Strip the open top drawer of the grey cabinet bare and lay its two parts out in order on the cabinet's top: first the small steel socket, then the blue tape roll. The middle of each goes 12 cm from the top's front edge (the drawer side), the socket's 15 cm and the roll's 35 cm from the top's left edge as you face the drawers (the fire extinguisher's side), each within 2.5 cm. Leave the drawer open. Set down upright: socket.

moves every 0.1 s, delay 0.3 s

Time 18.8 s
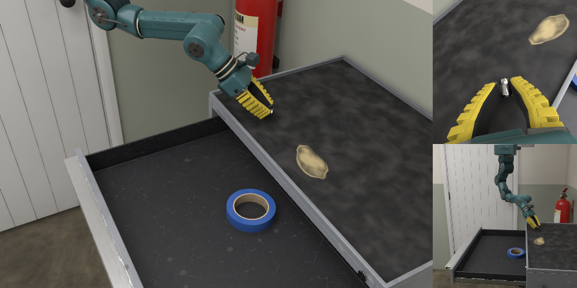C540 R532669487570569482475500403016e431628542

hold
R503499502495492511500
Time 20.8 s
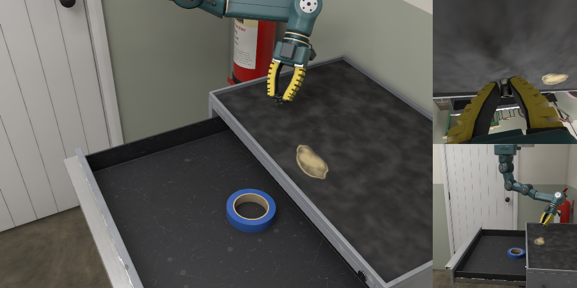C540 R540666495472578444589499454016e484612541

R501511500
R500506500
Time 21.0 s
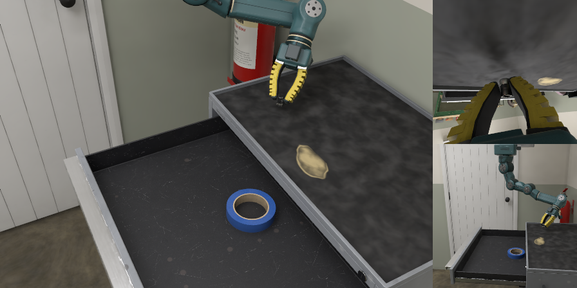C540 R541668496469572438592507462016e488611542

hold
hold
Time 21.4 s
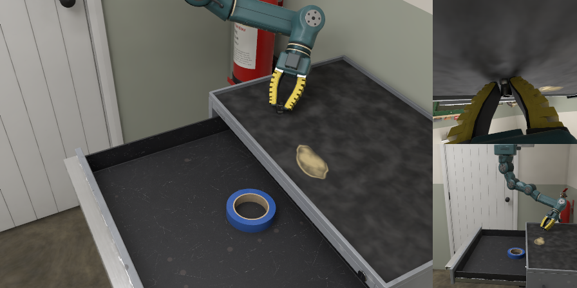C540 R542673496469572437592506462016e489612543

hold
hold
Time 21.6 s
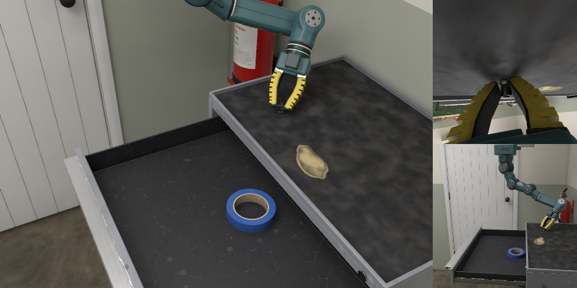C540 R542673496469572437592506462016e489612543

hold
hold
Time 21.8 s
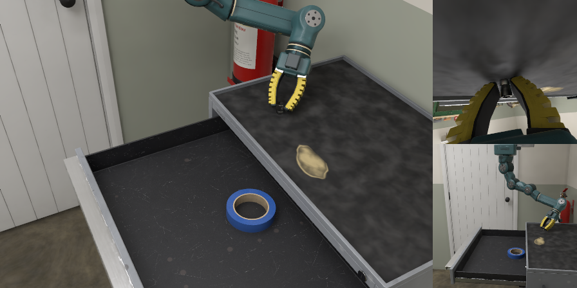C540 R542673496469572438592507462026e489612542

hold
hold
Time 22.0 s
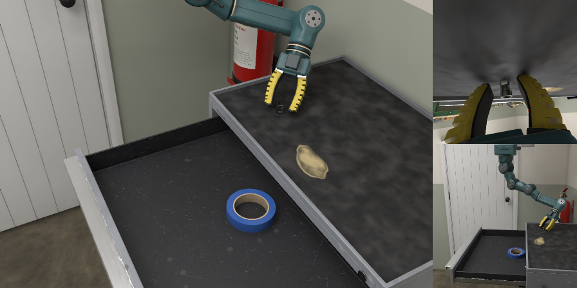C540 R542673496469572438592507462045e489612542

R502488504
R503477506500501500500
R500474501500503498500
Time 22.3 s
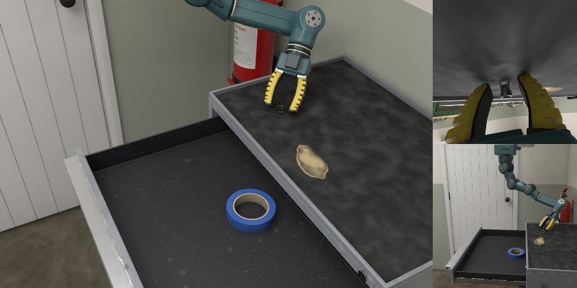C540 R542673496469572438592507462045e489612542

R494477493501506495500
R490486486502510492500
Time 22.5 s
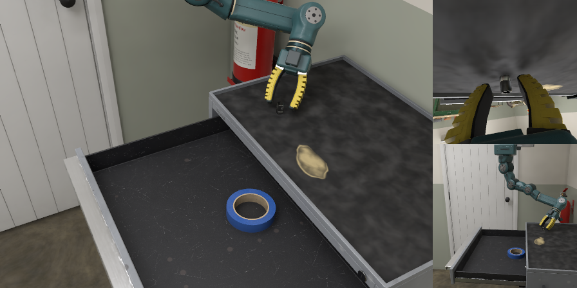C540 R542670497470572438592506462045e489612543

R488494481502513490500
R487498479502514489500
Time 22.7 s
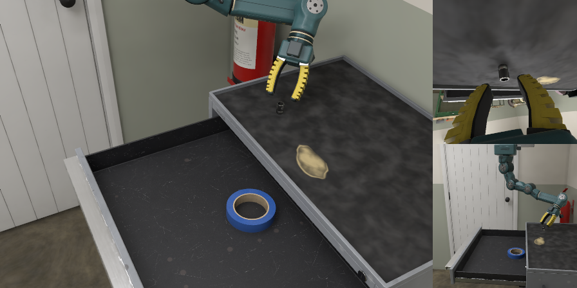C540 R542664497469573439591504459045e488611543

R487499480502513488500
R487499480502513488500
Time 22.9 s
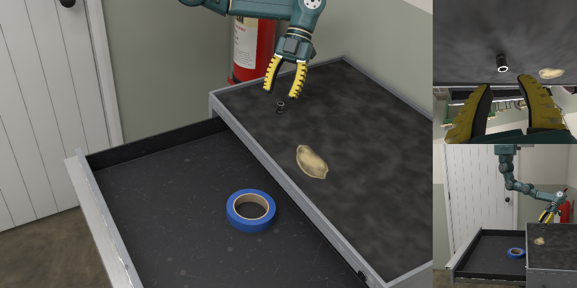C540 R539662493470576443588499452045e485611541

R487500479502514488500
R487500477503514488500
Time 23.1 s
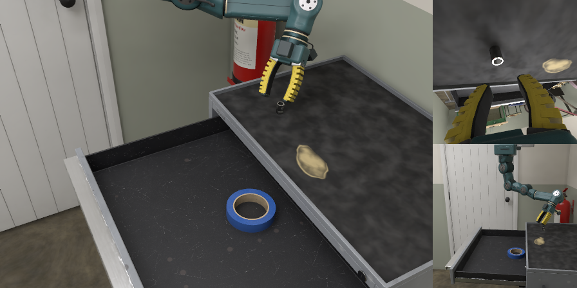C540 R536661488471580448582492443045e482612538

R485501476503513489500
R485501476502513489500
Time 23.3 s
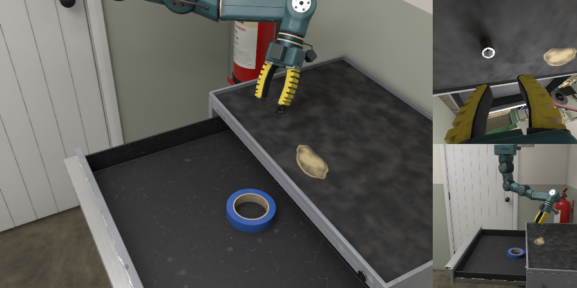C540 R533661484474584452574485434045e479614535

R485501476502514488500
R486502476503514488500
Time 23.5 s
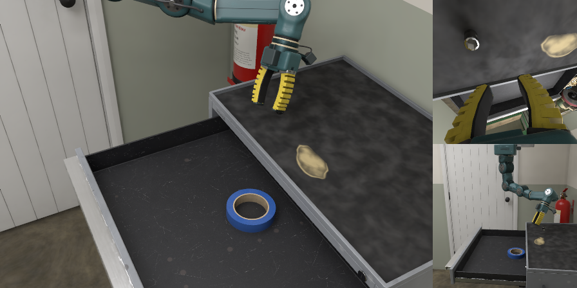C540 R531661479477587457565481427045e476615533

R485503476503513488500
R486503476502513488500
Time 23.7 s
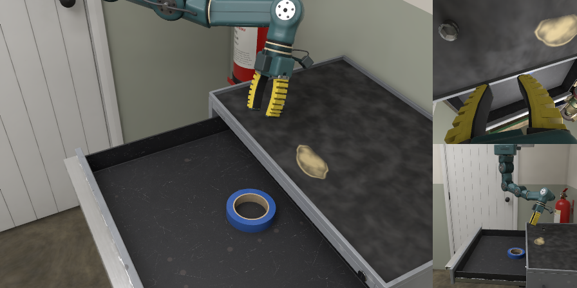C540 R527662473481590460555477420045e473616530

R485504477502514489500
R486504477502514488500
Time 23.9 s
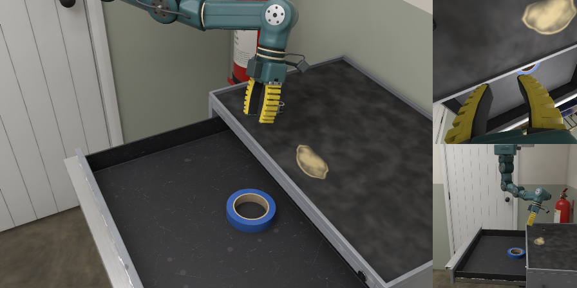C540 R524662468485592465544474414045e471617527

R486504476502513488500
R485505476502513488500
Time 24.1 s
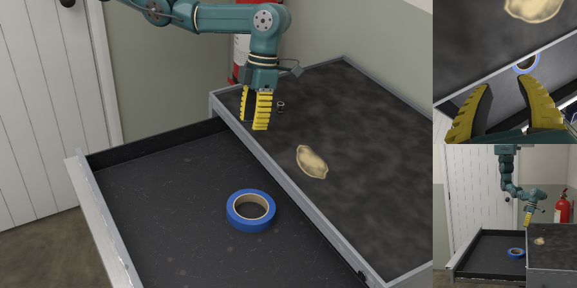C540 R521663462490594468532472409045e468618525

R486505476502514488500
R485506476503513488500
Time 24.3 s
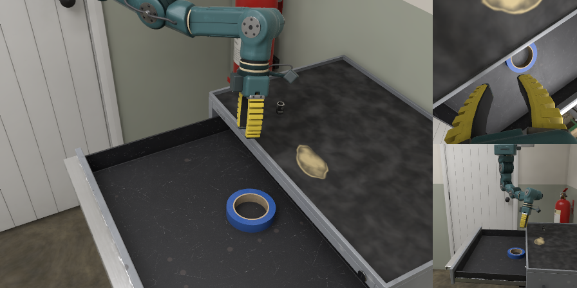C540 R518664457496595470520472406045e465618523

R485507474503513488500
R484508473502514488500
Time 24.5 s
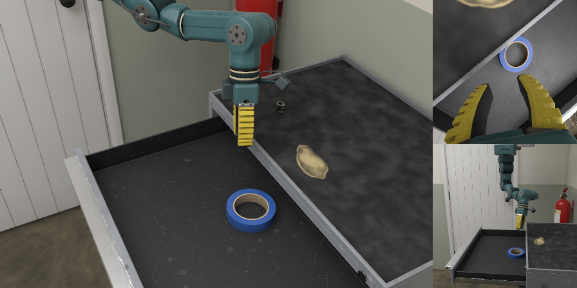C540 R514665452501596472507472404045e463619521

R485509474502513488500
R488514475502513488500
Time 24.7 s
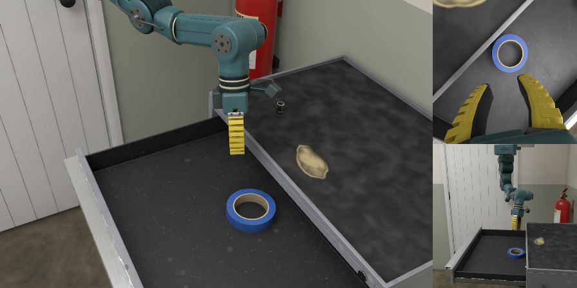C540 R511667446508596474495475403045e460620519

R494520476502514488500
R500525481502514488500
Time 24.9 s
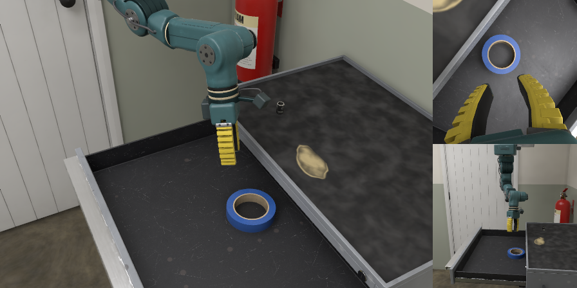C540 R508668440514596475482478404045e458620516

R504528485502513488500
R507530489502513488500
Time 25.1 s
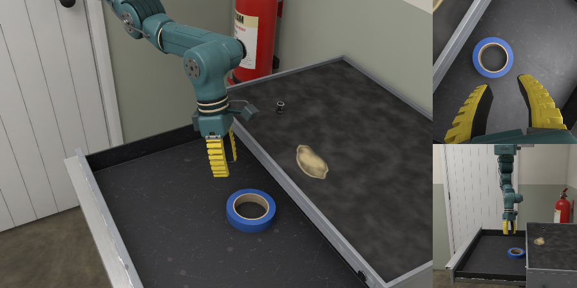C540 R506672434520595475470482406045e457621514

R510529491502513488500
R510526493501512490500
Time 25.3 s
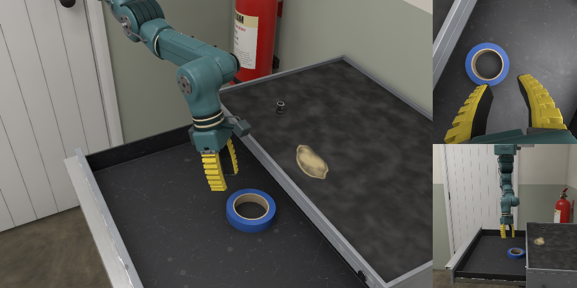C540 R506678430526593475459487410045e456622512

R508520495501510492500
R505511498500505495500
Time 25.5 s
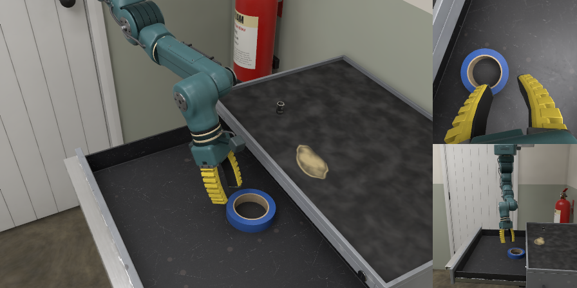C540 R508685428532591474449493414045e456623510

hold
hold
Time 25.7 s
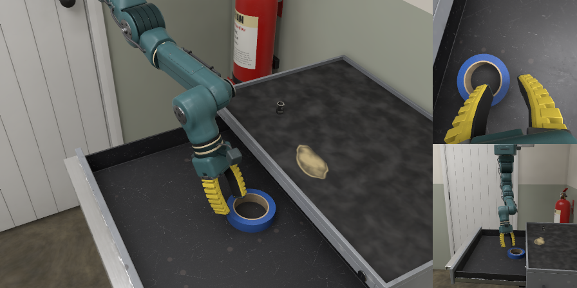C540 R510690426536589472441498419045e457624509

R500500500500500500500
hold
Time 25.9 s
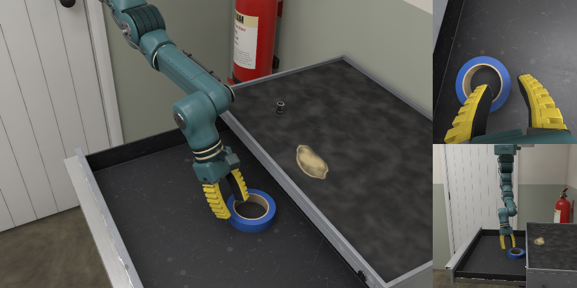C540 R510692426537588471439500421045e457625509

R503505499
R507514496
R509519493
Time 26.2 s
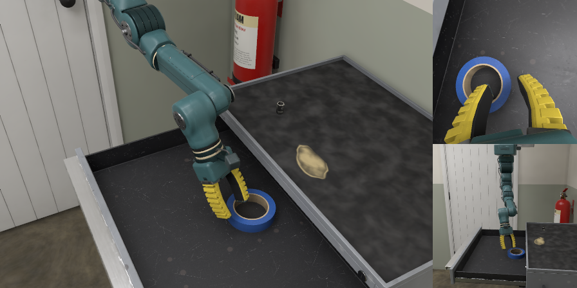C540 R510692426538588471439500421045e457625509

R509519493
R506513496
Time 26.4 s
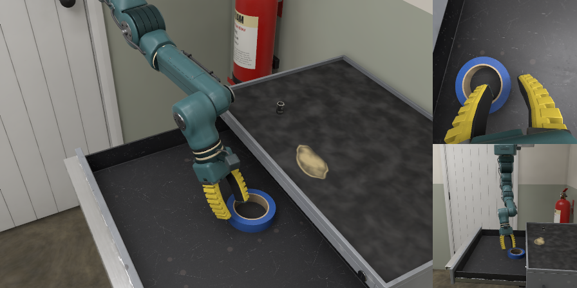C540 R511693426537588471439500421045e457625508

R503505498
R500501500e499505501
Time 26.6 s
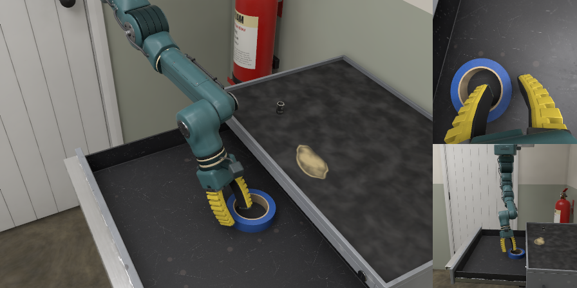C540 R513697424537588471439500421045e460624505

hold
hold
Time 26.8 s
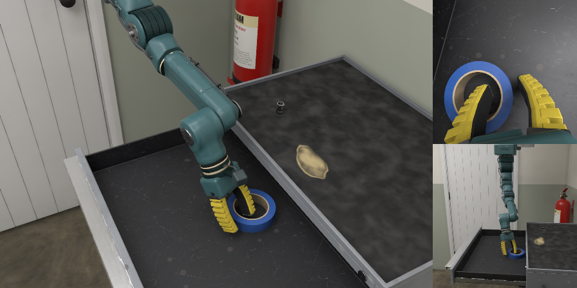C540 R514700423537588471439500421045e462623503

hold
hold
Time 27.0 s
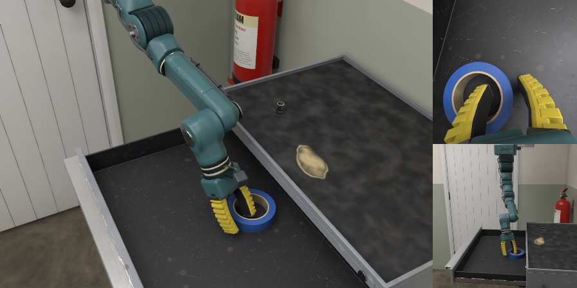C540 R514700423538588471439500421045e462624503

hold
R500501500
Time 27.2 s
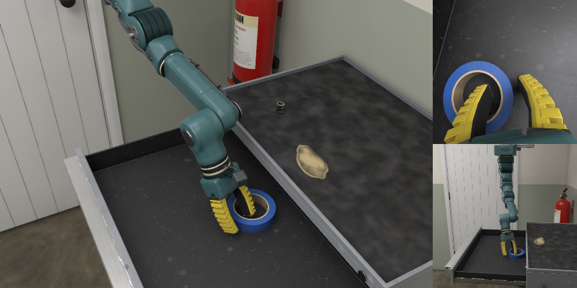C540 R514700423538588471439500421045e461624504

hold
R500501500
hold
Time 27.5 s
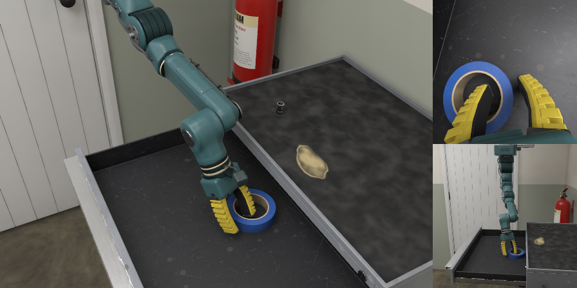C540 R514700423538588471439500421045e461624503

hold
R500500500500500500460
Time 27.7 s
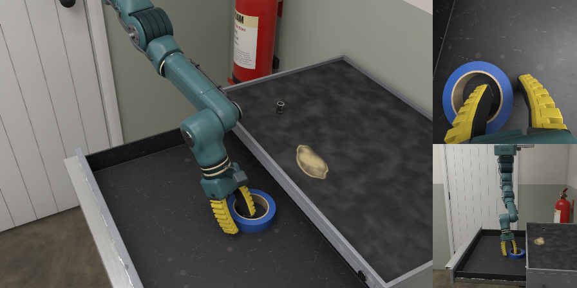C540 R514701423537588471439500421045e461624503

R500500500500500500460
R500500500500500500460
R500499500500500500461
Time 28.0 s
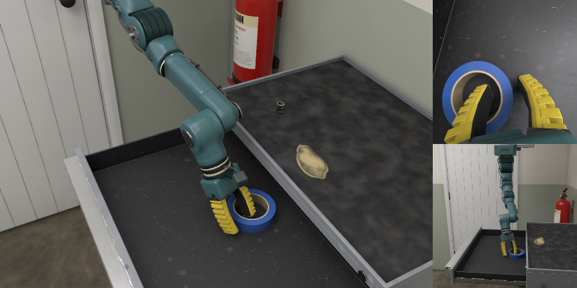C540 R514701423537588471439500421045e462624503

hold
R500500500
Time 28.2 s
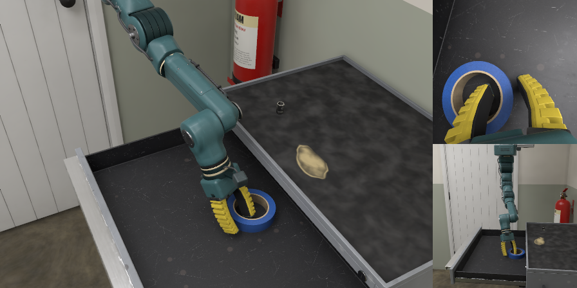C540 R514701423537588471439500421039e462624503

R499499500
R496492498
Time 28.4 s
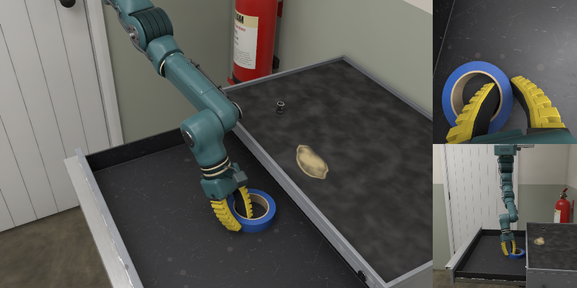C540 R514701423537588471439500421017e461624503

R493483496
R492471494500502500500
